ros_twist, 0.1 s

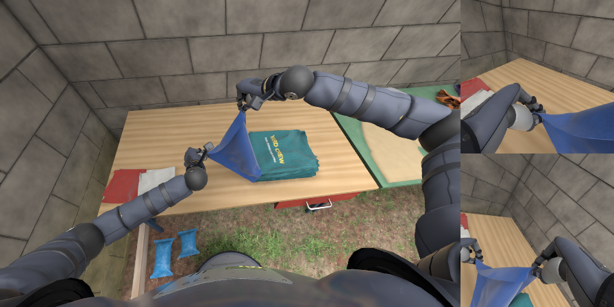R 579 -85 1203, 21 15 -97, 79 56 26, 0, tips 11 40 125, 17 50 125, 6 45 63, -10 43 56, -22 42 51. L 553 62 986, 53 -44 -72, -65 -76 -1, 0, tips 13 -38 125, 24 -46 124, 6 -49 126, -10 -43 56, -22 -42 51. Base. Head -5 55. Camera 122 -7 1597, 57 -5 -82, -9 -100 0

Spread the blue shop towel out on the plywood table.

right_twist: {linear: {x: -0.004, y: 0.000, z: 0.000}, angular: {x: 0.00, y: 0.00, z: 0.00}}
right_gripper: {position: 0.000}
right_thumb: {thumb_x: 0.000, thumb_y: 0.000, thumb_z: 0.000}
right_index: {index_x: 0.000, index_y: 0.000, index_z: 0.000}
right_middle: {middle_x: 0.000, middle_y: 0.000, middle_z: 0.000}
right_ring: {ring_x: 0.000, ring_y: 0.000, ring_z: 0.000}
right_little: {little_x: 0.000, little_y: 0.000, little_z: 0.000}
left_twist: {linear: {x: -0.004, y: 0.069, z: 0.058}, angular: {x: 0.18, y: 0.17, z: -0.42}}
left_gripper: {position: 0.000}
left_thumb: {thumb_x: 0.000, thumb_y: 0.000, thumb_z: 0.000}
left_index: {index_x: 0.000, index_y: 0.000, index_z: 0.000}
left_middle: {middle_x: 0.000, middle_y: 0.000, middle_z: 0.000}
left_ring: {ring_x: 0.000, ring_y: 0.000, ring_z: 0.000}
left_little: {little_x: 0.000, little_y: 0.000, little_z: 0.000}
cmd_vel: {linear: {x: 0.000, y: 0.000}, angular: {z: 0.00}}
head: {pan: 0.00, tilt: 0.00}
